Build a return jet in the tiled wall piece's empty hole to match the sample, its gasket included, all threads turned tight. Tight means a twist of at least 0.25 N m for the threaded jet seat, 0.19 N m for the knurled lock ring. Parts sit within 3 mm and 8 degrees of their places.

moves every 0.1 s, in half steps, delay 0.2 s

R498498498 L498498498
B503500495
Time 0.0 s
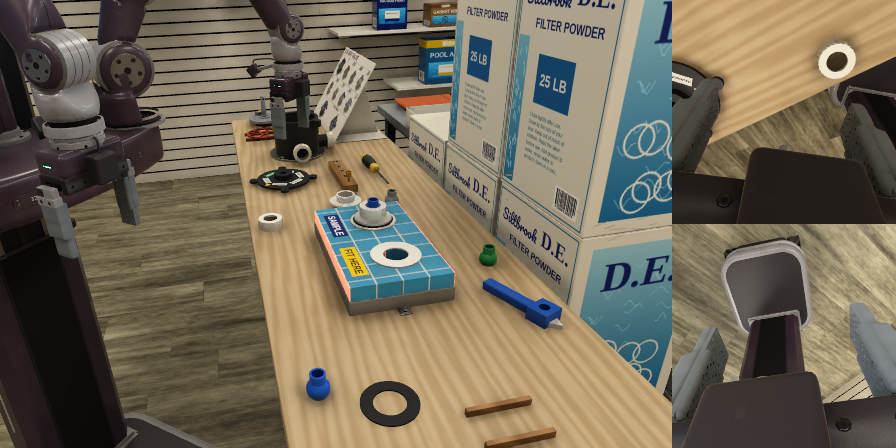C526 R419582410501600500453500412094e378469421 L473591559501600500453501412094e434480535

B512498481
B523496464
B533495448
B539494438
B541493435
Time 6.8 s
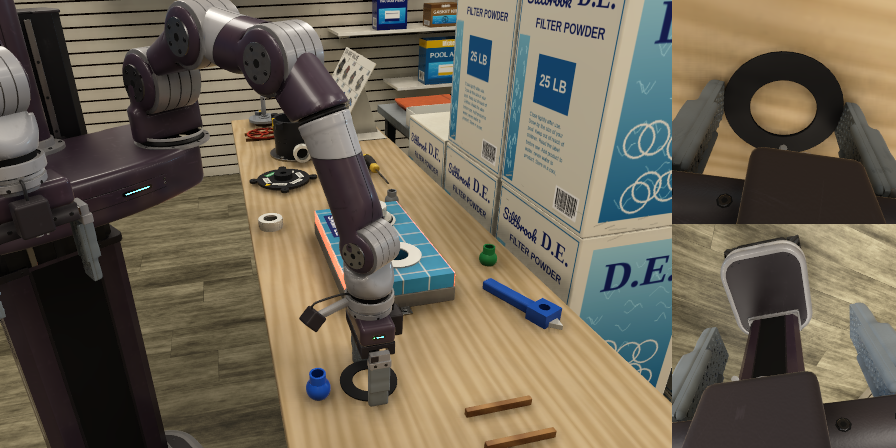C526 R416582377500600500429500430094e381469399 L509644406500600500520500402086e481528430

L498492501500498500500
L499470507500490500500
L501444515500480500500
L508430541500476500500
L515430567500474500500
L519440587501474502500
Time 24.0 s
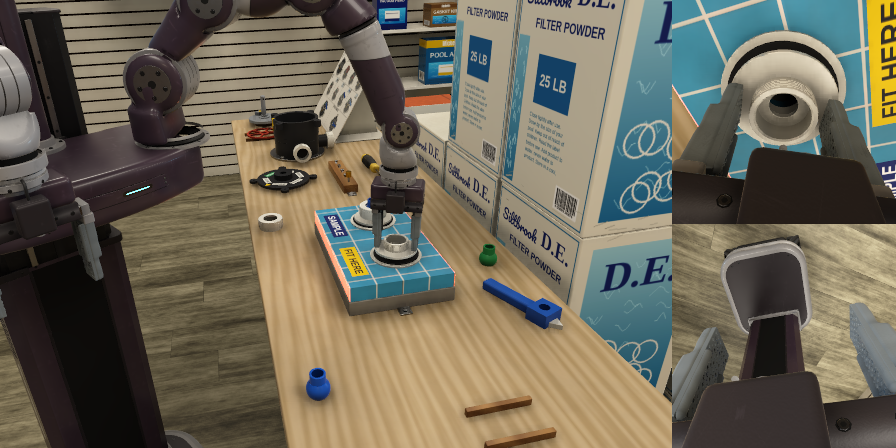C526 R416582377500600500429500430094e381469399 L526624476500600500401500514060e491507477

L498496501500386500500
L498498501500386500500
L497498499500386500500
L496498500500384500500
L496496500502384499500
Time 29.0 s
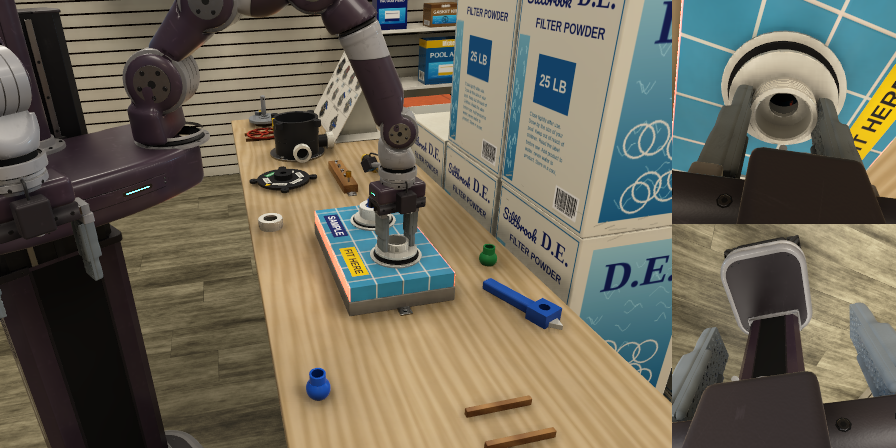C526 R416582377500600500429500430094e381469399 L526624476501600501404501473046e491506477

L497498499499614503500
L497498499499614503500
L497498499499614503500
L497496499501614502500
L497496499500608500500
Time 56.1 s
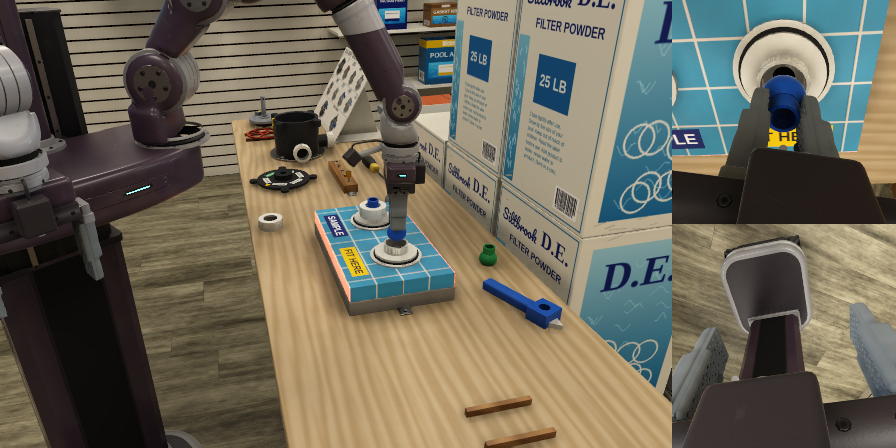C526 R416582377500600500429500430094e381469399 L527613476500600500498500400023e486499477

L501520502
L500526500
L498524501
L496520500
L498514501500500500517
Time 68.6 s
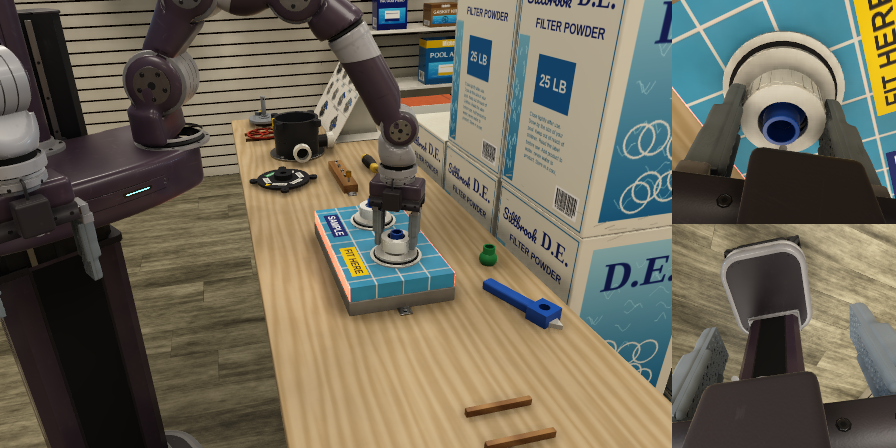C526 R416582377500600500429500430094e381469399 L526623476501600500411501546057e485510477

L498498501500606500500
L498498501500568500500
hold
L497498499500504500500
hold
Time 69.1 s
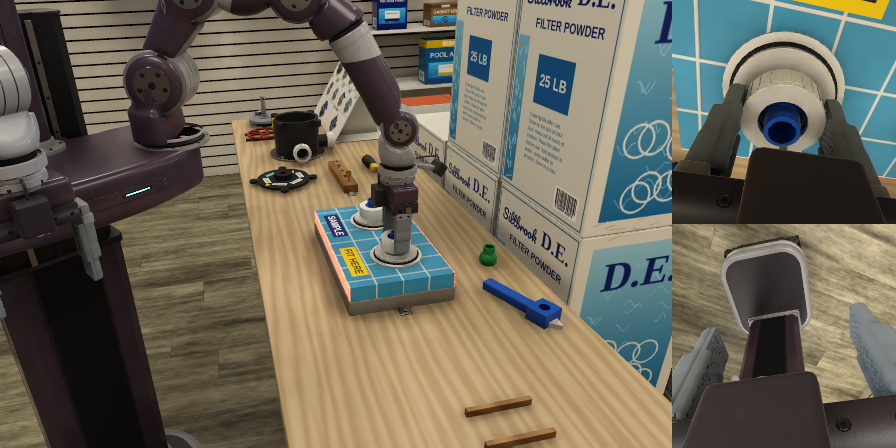C526 R416582377500600500429500430094e381469399 L526623476501600500481500598057e485510478

L497498499500500500514
hold
hold
hold
L498498501500492500500
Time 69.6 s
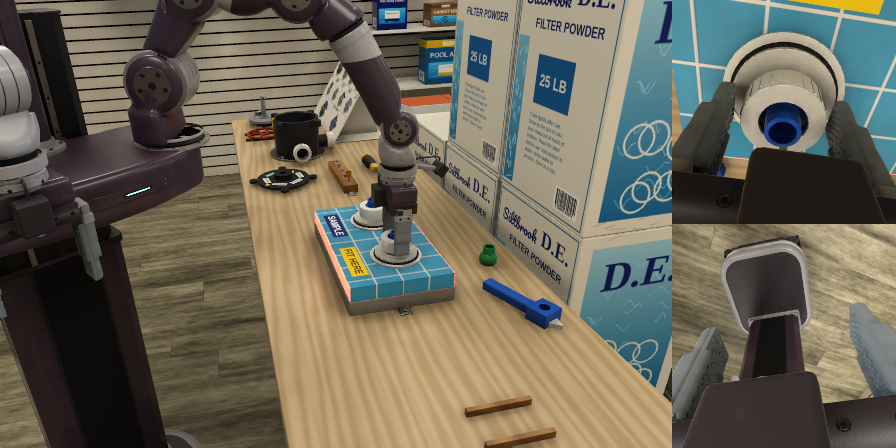C526 R416582377500600500429500430094e381469399 L526623476500600500483500599071e485510477

L498498501500454500500
L498498501500412500500
L496498500500390500500
L496498500500386500500
L497496499502386499500
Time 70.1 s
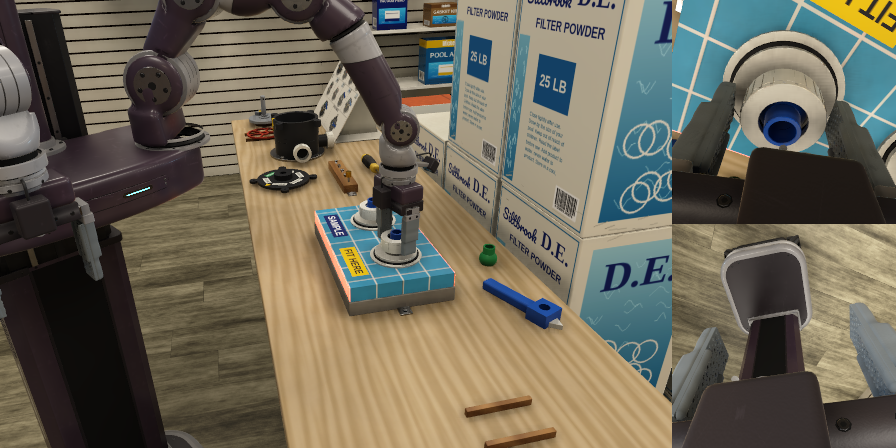C526 R416582377500600500429500430094e381469399 L526623476500600500444500583071e485510478

L498496501503384501500
L498498501500384500500
L497498499500386500500
Re502500499 L497498499500386500500e496504500
L496498500500386500500
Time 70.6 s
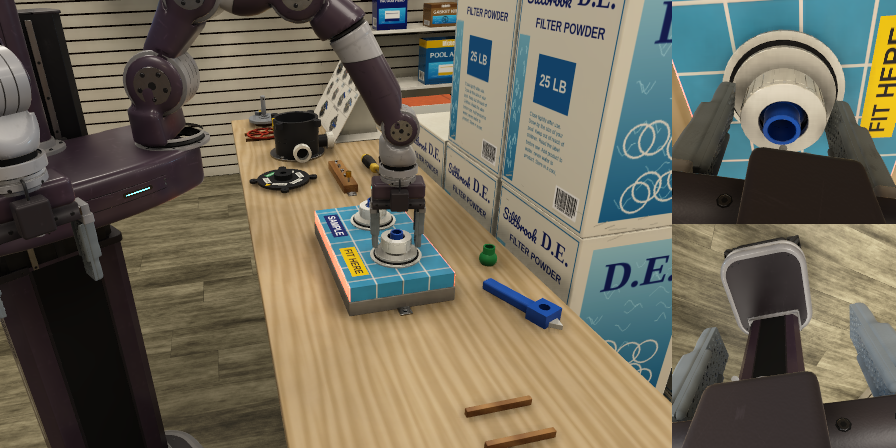C526 R416582377500600500429500430094e381469399 L526623476500600500400500492071e485510478

L496498502500386500500
L496498500501386502500
L497498499501386502500
L497498499502386499500
L498496501502386499500
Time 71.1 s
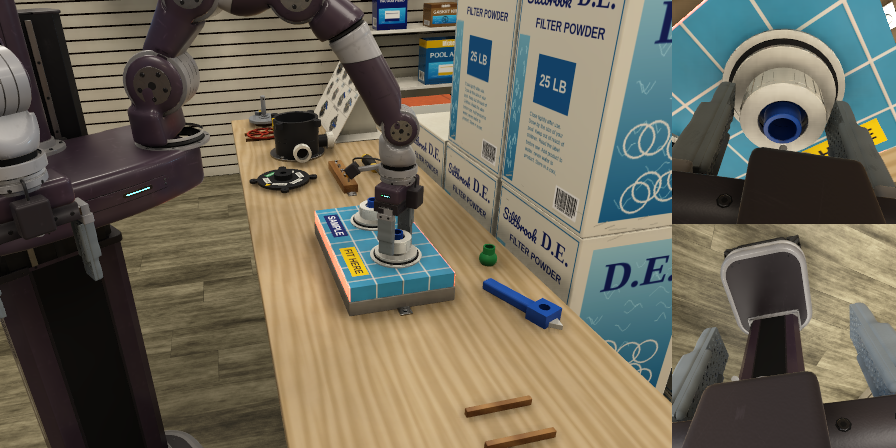C526 R416582377500600500429500430094e381469399 L526623476500600500456500410071e485510478

L498496501500386500500
L498498501500386500500
L497498499502384499500
L497498499502384499500
L497498499500386500500
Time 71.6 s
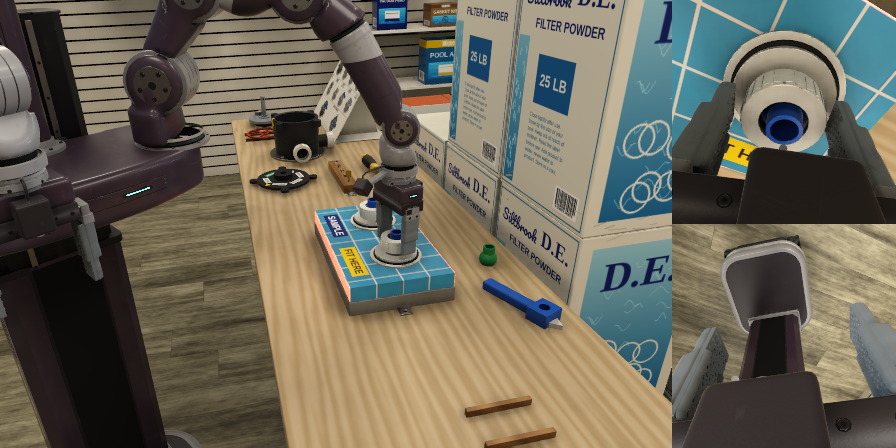C526 R416582377500600500429500430094e381469399 L526623476500600500556500417071e485510478

L498498501500386500500
L498496501502386499500
L497498499502386499500
Re502500499 L497498499502386499500e494504501
L497498499500386500500
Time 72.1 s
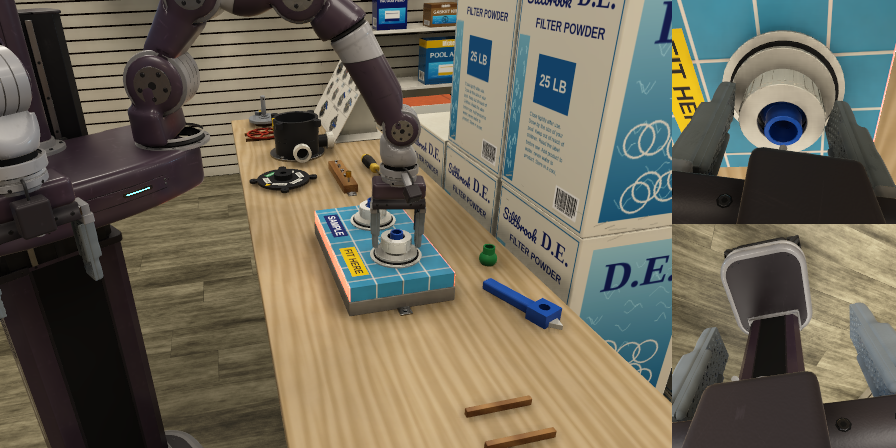C526 R416582377500600500429500430094e381469399 L526623476500600500600500507071e485510477

L498496501502386499500
L496498502502386499500
L496498500502392499500
L497498499500432500500
L497496499499474498500
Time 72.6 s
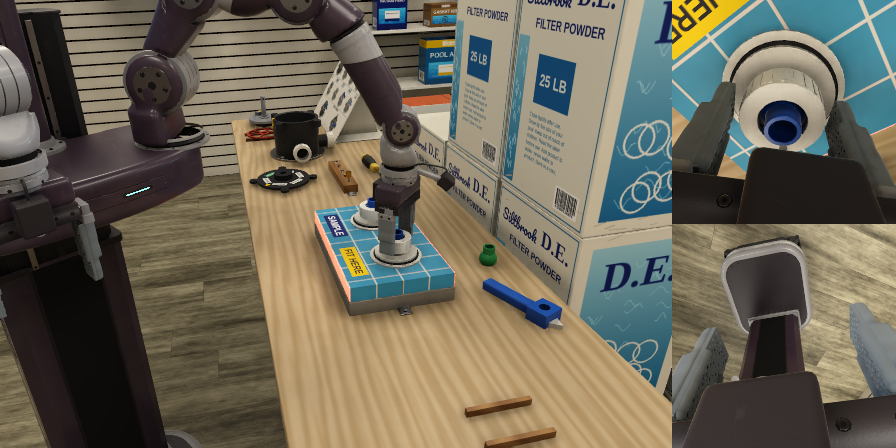C526 R416582377500600500429500430094e381469399 L526623476500600500544500590071e485510477

hold
L498498501500500500460
L498498501500502500460
L497498499500502500460
L498498501500500500490
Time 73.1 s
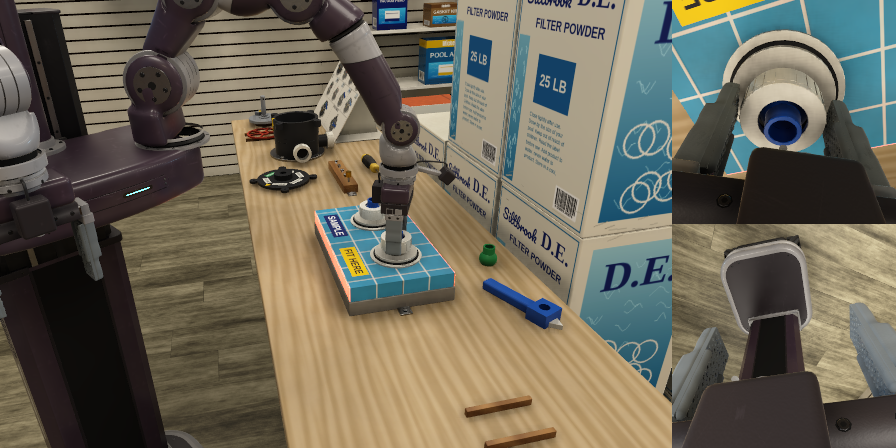C526 R416582377500600500429500430094e381469399 L526623476500600500525500597057e485510478

L498498501500508500490
L498498501500546500490
L498498501500588500500
L498498501499610498500
L498498501499614498500
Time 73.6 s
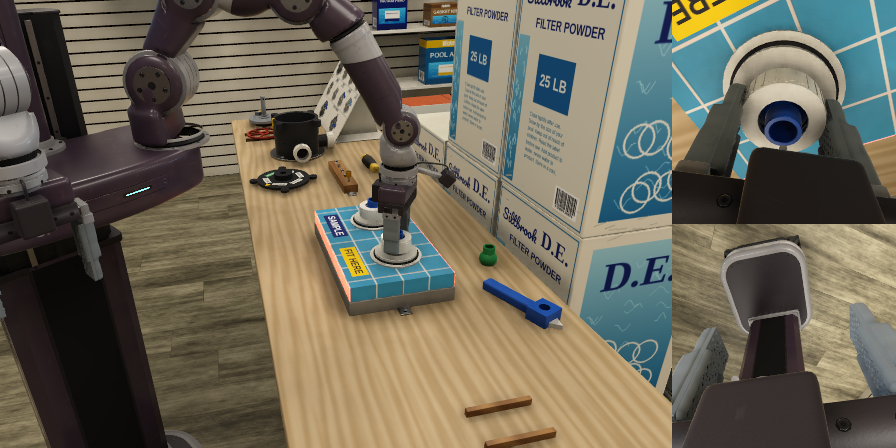C526 R416582377500600500429500430094e381469399 L526623476500600500546500589057e485510478

L498498501500614500500
L498498501500616500500
L498498501498616501500
L498498501498614501500
L498498501498614501500
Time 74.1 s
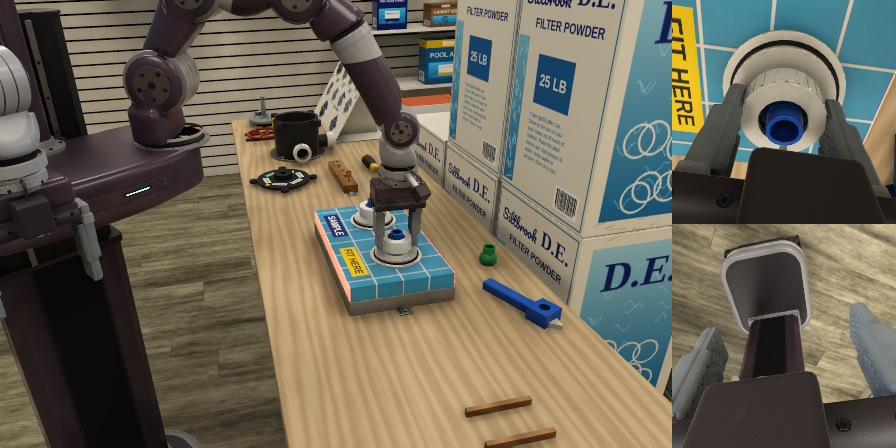C526 R416582377500600500429500430094e381469399 L526623476500600500600500505057e485510477

L498496501498614501500
L498496501498614501500
L498496501498614501500
L498496501498616501500
Re502500499 L498496501497616499500e494504501
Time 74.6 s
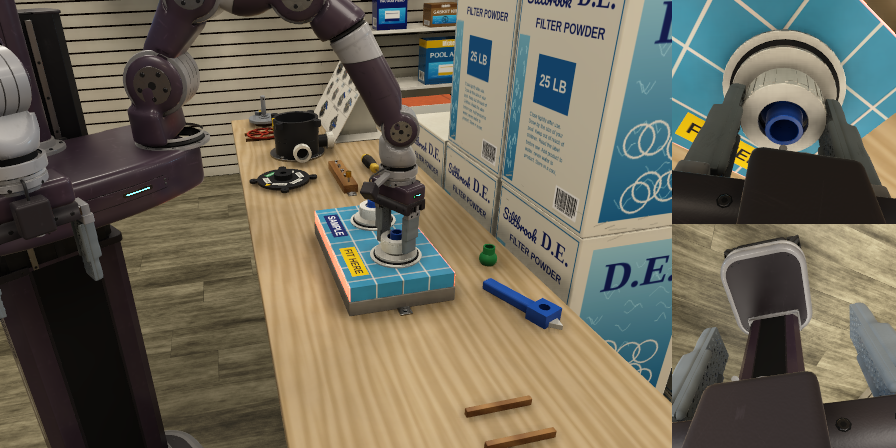C526 R416582377500600500429500430094e381469399 L526624476500600500555500416057e485510477

L500496500497614499500
L500496500498614501500
L500496500498614501500
L500496500498614501500
L500496500498614501500
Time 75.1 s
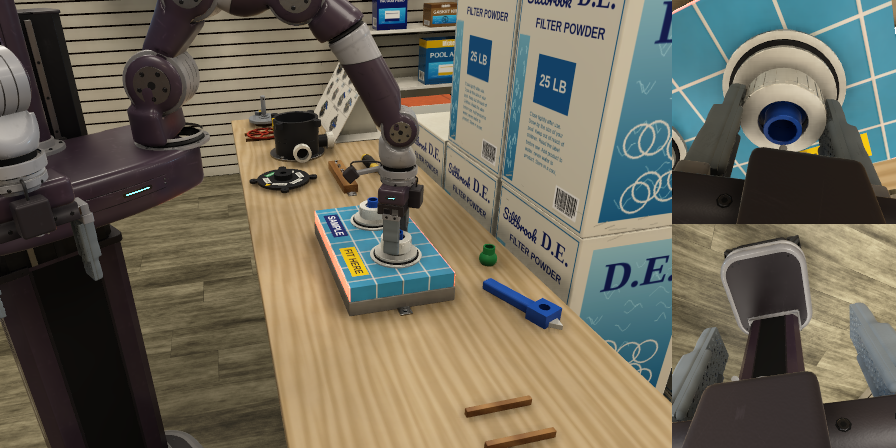C526 R416582377500600500429500430094e381469399 L526624476500600501455501411057e485510477

L499496498496614502500
L499496498496614502500
L497496499499616503500
L497496499499614503500
L497496499499614503500
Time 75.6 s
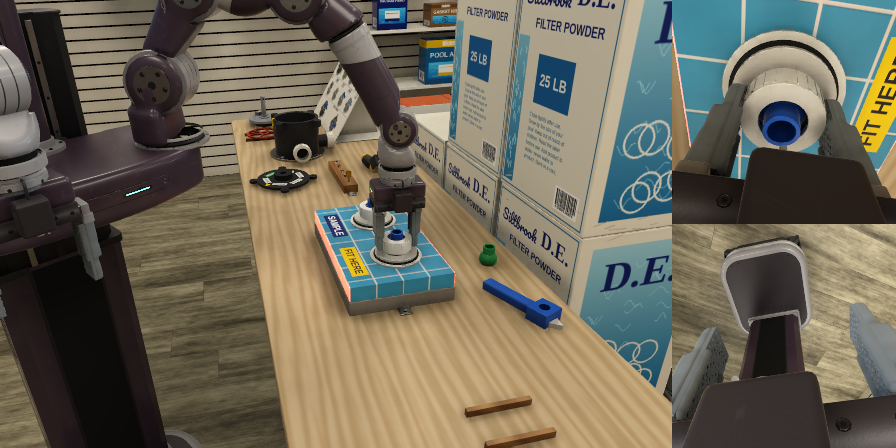C526 R416582377500600500429500430094e381469399 L526624476501600500400501494057e485510477

L497496499499614503500
L497496499501614502500
L497496499500614500500
L497496499500608500500
L497496499500570500500
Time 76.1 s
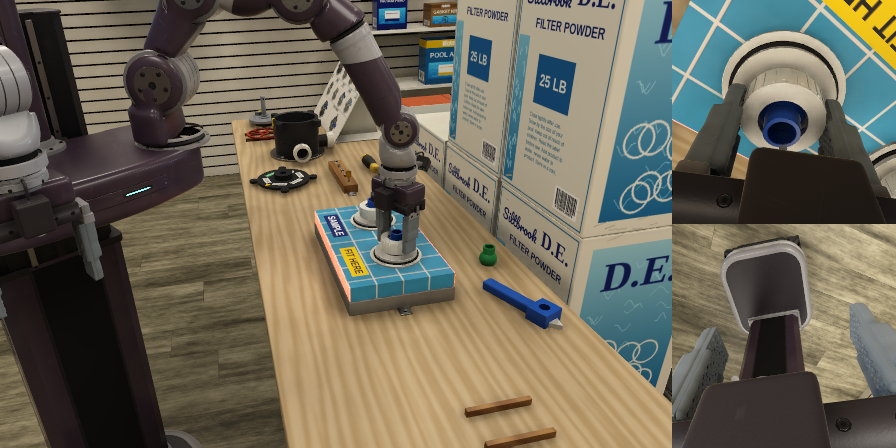C526 R416582377500600500429500430094e381469399 L526624476501600500445501583057e485510478

hold
hold
hold
L497496499500500500514
hold
hold
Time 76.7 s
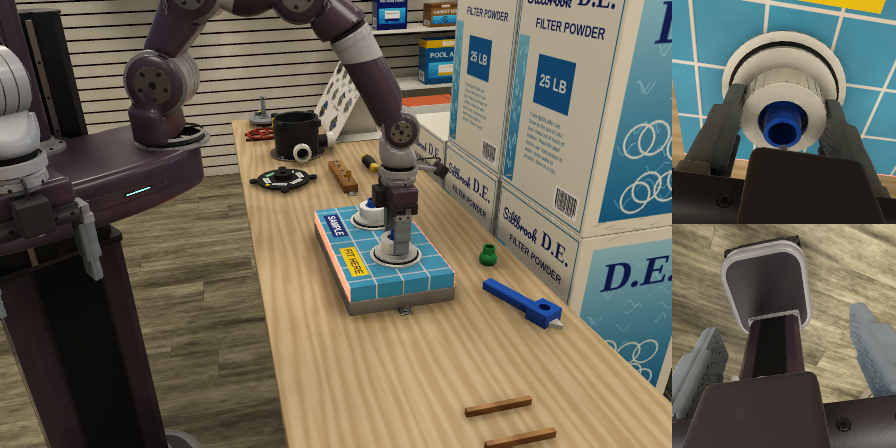C526 R416582377500600500429500430094e381469399 L526624476500600500483500599057e485510478

hold
L496498502500474500500
L496498502500430500500
L498498501502398499500
L497498499503388501500
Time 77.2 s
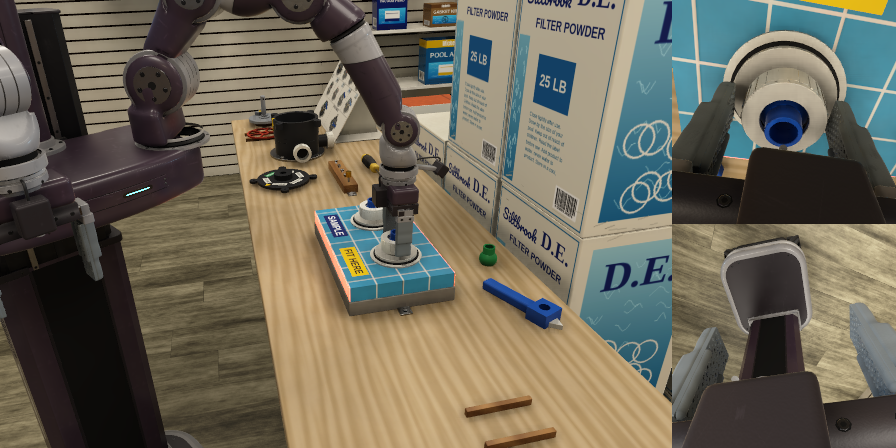C526 R416582377500600500429500430094e381469399 L526624476500600500477500597071e485510478

Re502500499 L496498500501386502500e495504498
L496498500500384500500
L497496499502384499500
L497496499502386499500
L498498501500386500500
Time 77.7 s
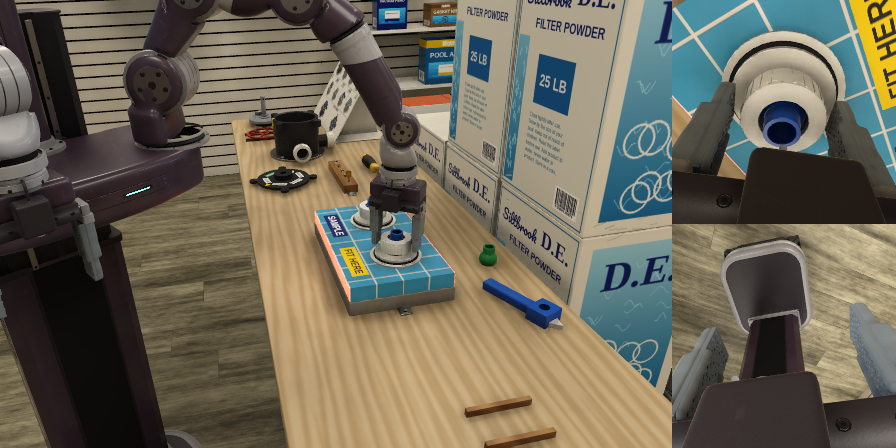C526 R416582377500600500429500430094e381469399 L526624476500600500406500534071e485510478

L498498501500386500500
L497498499500386500500
L497496499502386499500
L496496500502386499500
L498498501500386500500
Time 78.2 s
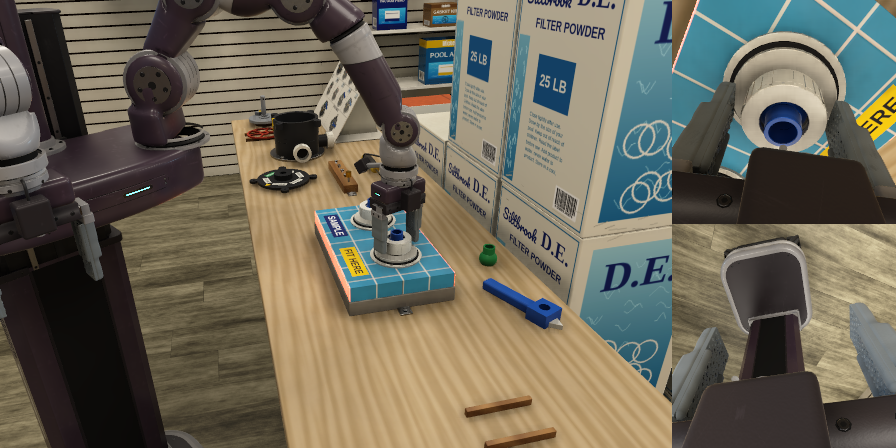C526 R416582377500600500429500430094e381469399 L527624476500600500424500435071e485510478

L498498501500386500500
L498498501500386500500
L497498499500386500500
L497498499500386500500
L496496500500384500500
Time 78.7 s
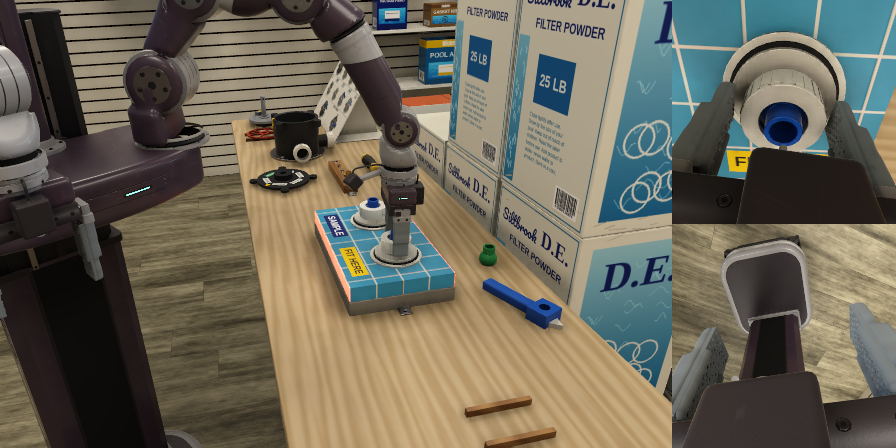C526 R416582377500600500429500430094e381469399 L526624476500600500518500402071e485510478

L496496500502384499500
L498498501502386499500
Re502500499 L497498499500386500500e496506500
L497498499500386500500
L497496499502386499500
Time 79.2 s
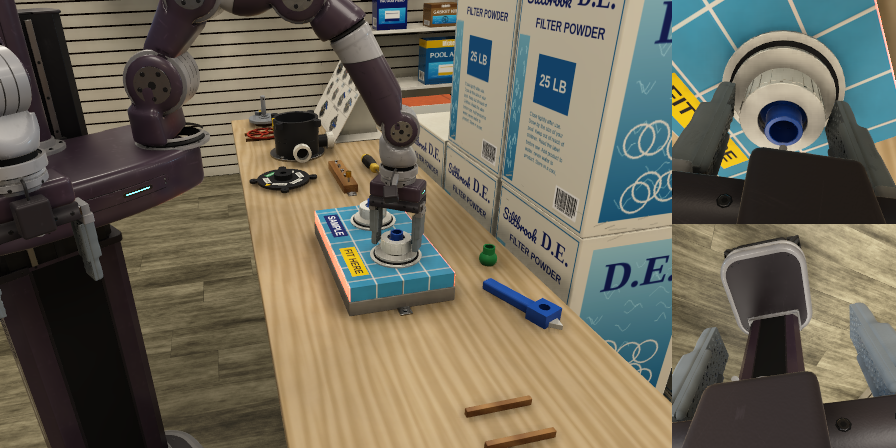C526 R416582377500600500429500430094e381469399 L526624476500600500594500466071e485510477

L498498501502386499500
L498498501502386499500
L496498500500386500500
L496496500500386500500
L498496501502410499500
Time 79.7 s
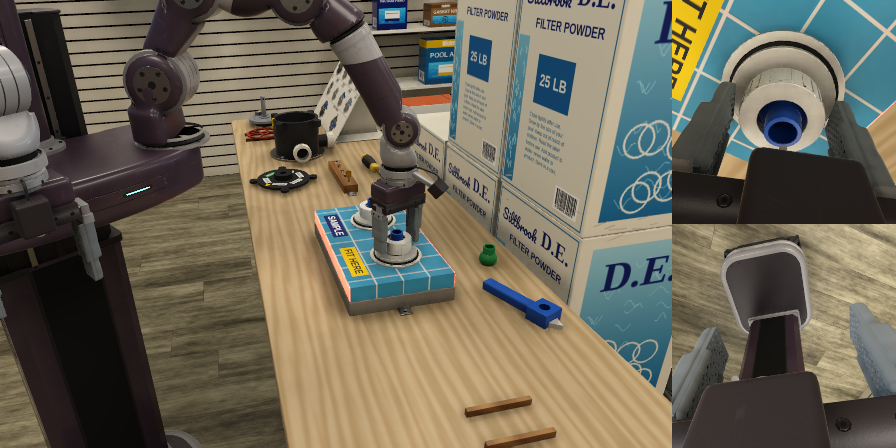C526 R416582377500600500429500430094e381469399 L527624476500600500576500565071e485510477

L498498501502454499500
L497498499
hold
L497498499500502500460
L497498499500500500460
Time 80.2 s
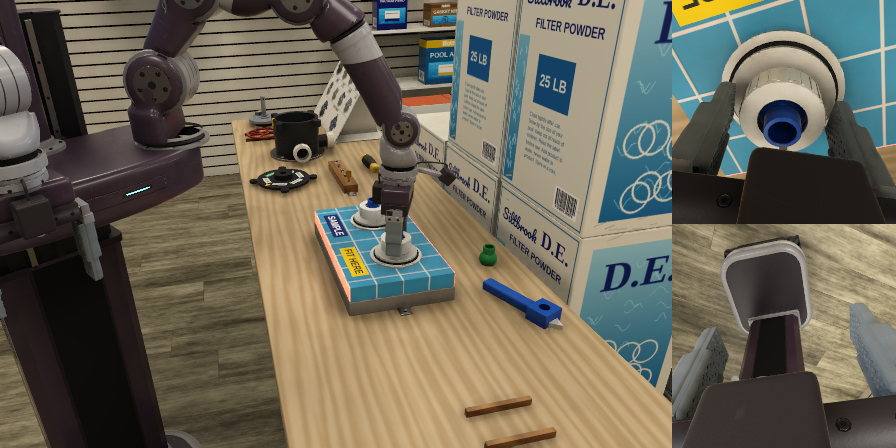C526 R416582377500600500429500430094e381469399 L526624476500600500524500597071e485510477

L498498501500500500460
L498496501499500498490
L498498501499526498490
L497498499500570500490
L497498499500602500500
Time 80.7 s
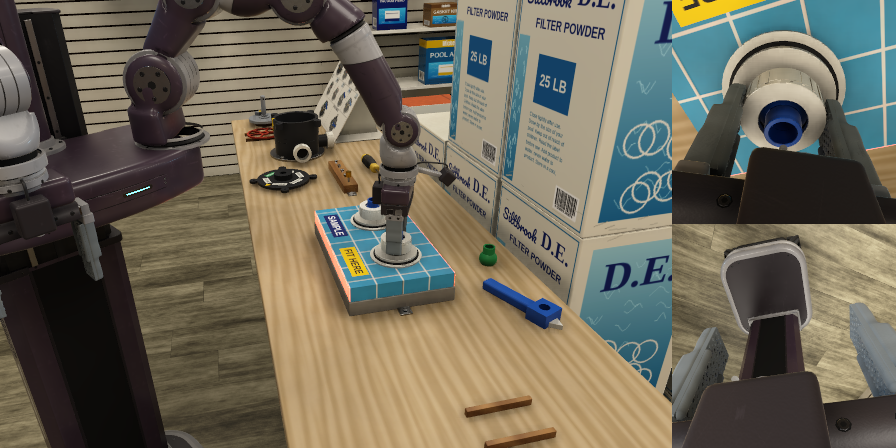C526 R416582377500600500429500430094e381469399 L526624476500600500524500597057e485510478

L498498501498612501500
L498498501498614501500
L498498501498616501500
L498498501498614501500
L498496501498614501500
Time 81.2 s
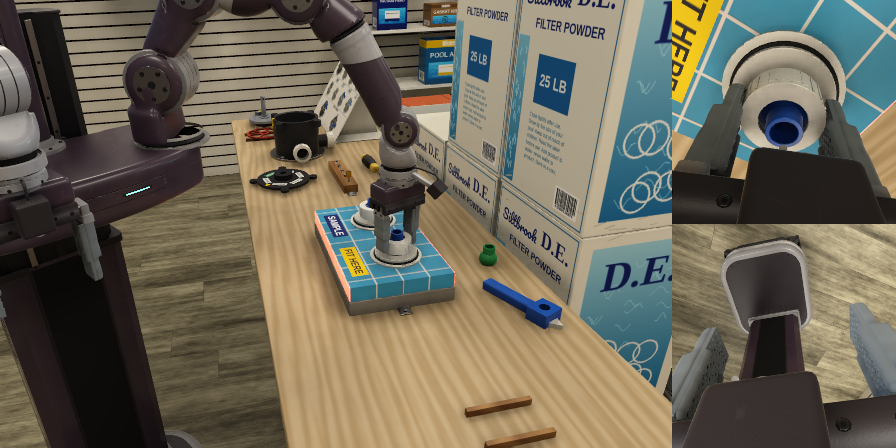C526 R416582377500600500429500430094e381469399 L526624476500600500589499546057e485510477

L498496501498614501500
L498496501498614501500
L498496501498616501500
Re502500499 L498496501500614500500e496506500
L498496501500614500500
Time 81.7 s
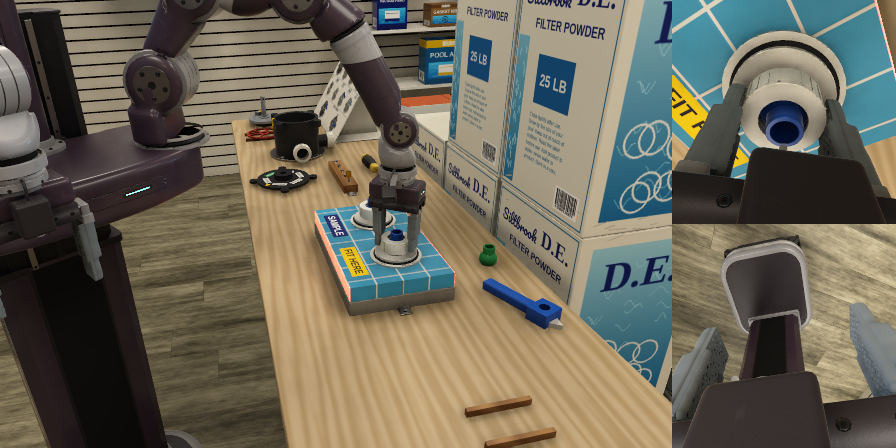C526 R416582377500600500429500430094e381469399 L526624476501600500584499446057e485510477

L498496501500614500500
L498496501500614500500
L500496500500616500500
L500496500498616501500
L500496500498614501500
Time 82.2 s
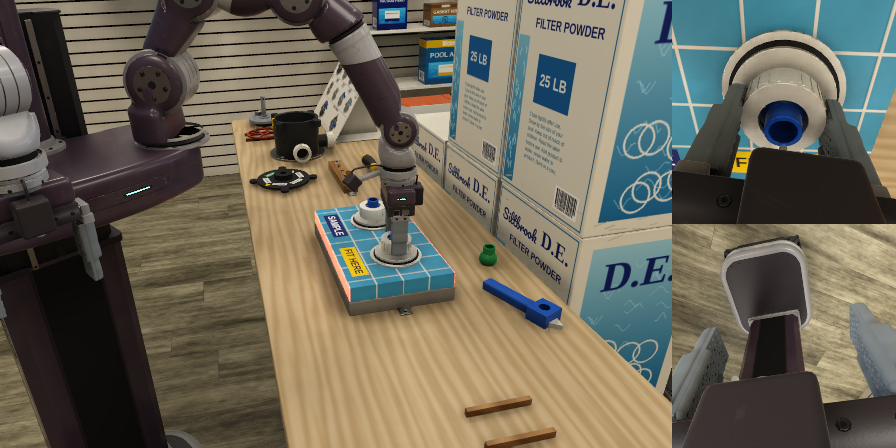C526 R416582377500600500429500430094e381468399 L526624476500600500496500400057e485510477

L500496500498614501500
L500496500498614501500
L499496498498614501500
L499496498498614501500
L497496499498616501500
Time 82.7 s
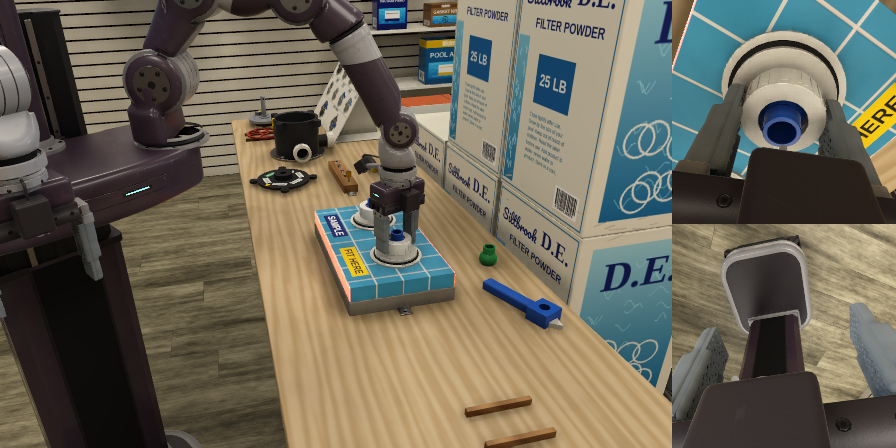C526 R416582377500600500429500430094e381468399 L526624476501600500411501454057e485510477

L497496499498616501500
L497496499500614500500
L497496499500614500500
L497496499500614500500
L497496499500614500500
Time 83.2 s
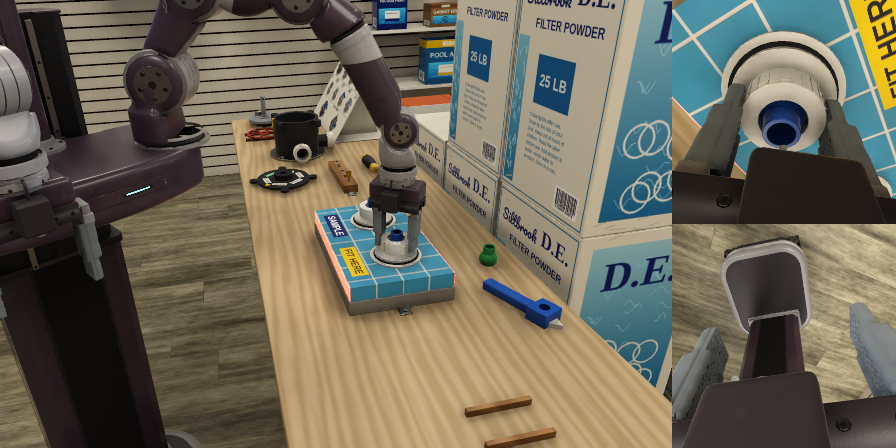C526 R416582377500600500429500430094e381468399 L526624476501600500416501554057e485510478

L497496499500590500500
L497496499500546500500
hold
hold
hold
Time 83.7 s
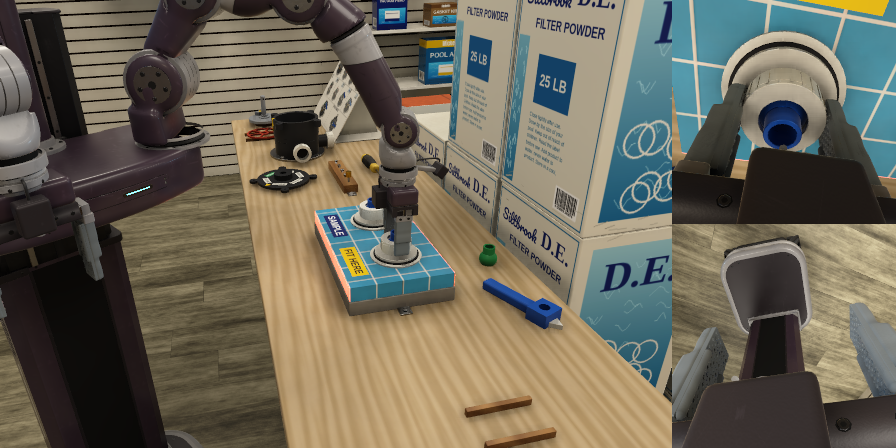C526 R416582377500600500429500430094e381468399 L526624476501600500482500598057e485510477

L497496499500500500513
hold
hold
hold
L496498502500478500500
Re502500499 L496498502500442500500e494504501
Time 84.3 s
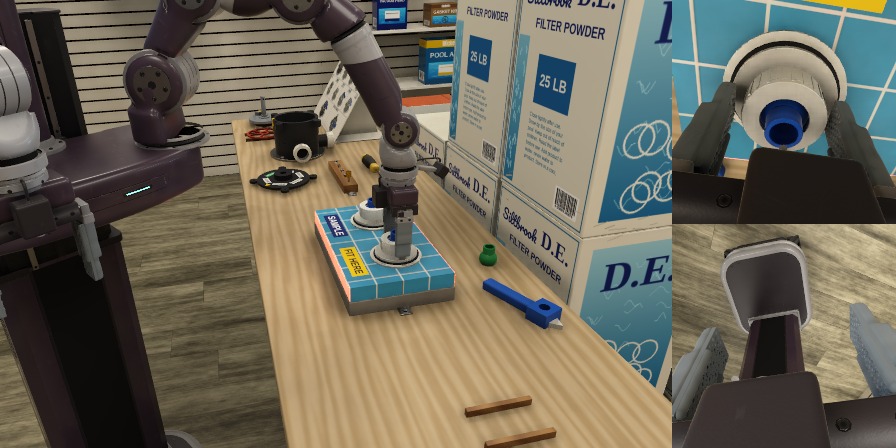C526 R416582377500600500429500430094e381468399 L527624476500600500483500599070e485510477

L496498500500414500500
L497496499500404500500
L498496501502404499500
L498498501502404499500
L497498499500404500500
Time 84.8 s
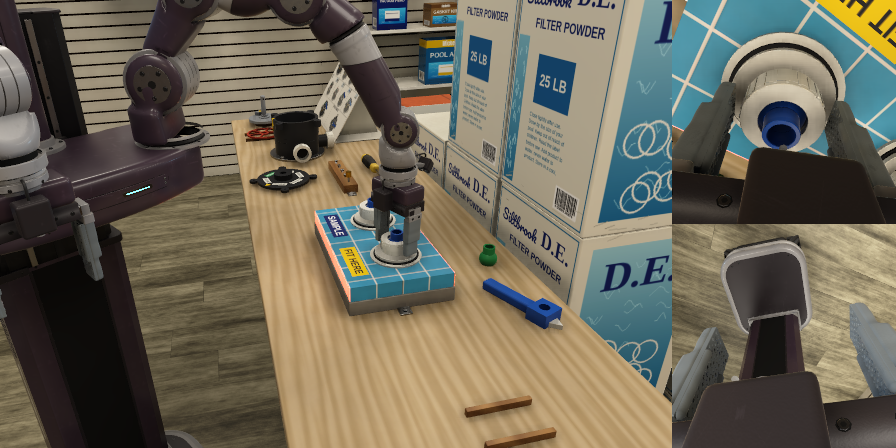C526 R416582377500600500429500430094e381468398 L526624476500600500435501576070e485511478

L497498499500406500500
L497498499500406500500
L497498499500404500500
L496496502501404502500
L496496502501404502500
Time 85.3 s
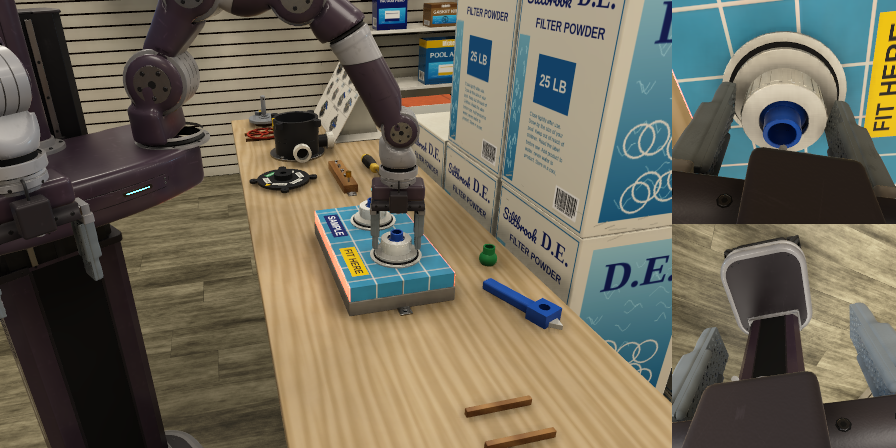C526 R416582377500600500429500430094e381468398 L527624476501600500400501499070e485510478

L497498499500424500500
L497498499500462500500
hold
hold
L497498499500502500460
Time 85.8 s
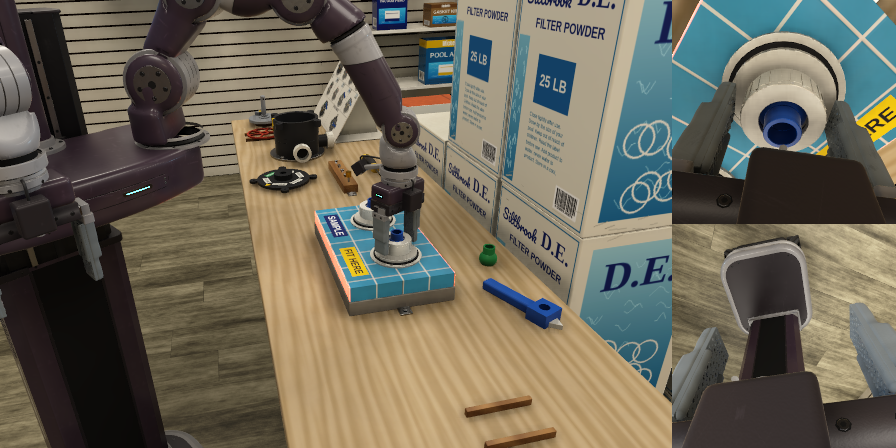C526 R416582377500600500429500430094e381468398 L526624476500600500424500435070e485510478

L497498499500500500460
L498498501502500499460
L498498501501500497490
L498498501499520498490
L498498501500554500490
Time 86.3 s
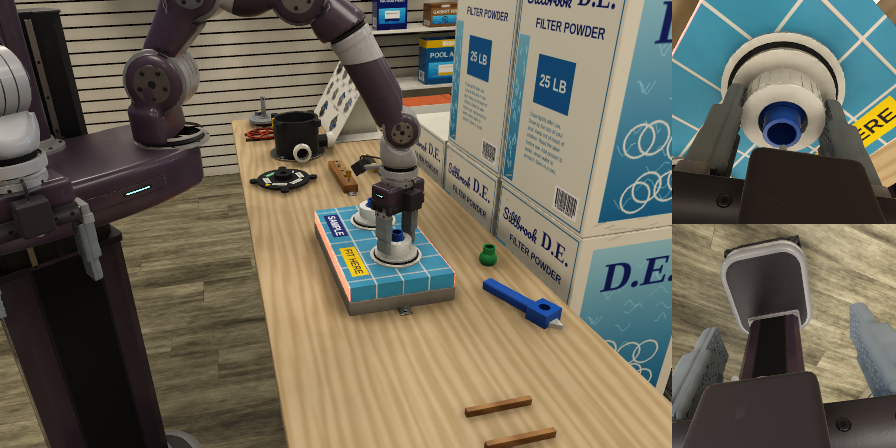C526 R416582377500600500429500430094e381468398 L526624476500600500424500435057e485510477

L498498501500580500500
L498498501499588498500
L498498501499590498500
L498498501500590500500
L498498501500588500500
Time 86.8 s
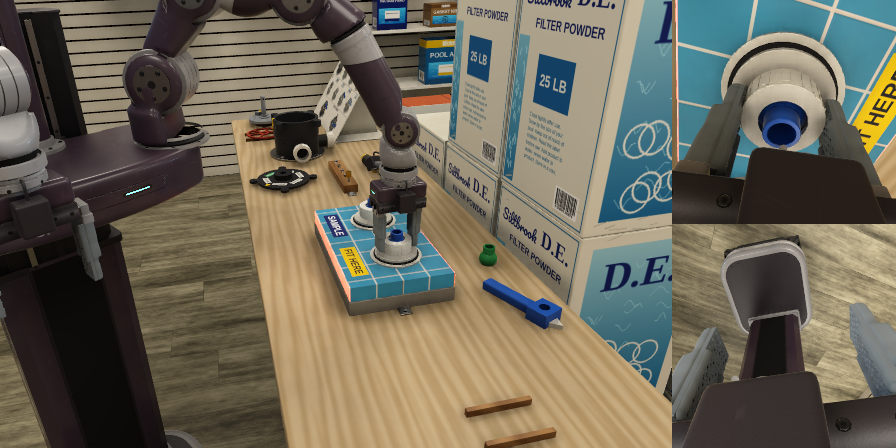C526 R416582377500600500429500430094e381468398 L526624476500600500402500479057e485510477

L498498501499588498500
L498498501497586499500
L498498501498578501500
Re502500499 L498498501500564500500e494504501
L498498501500554500500
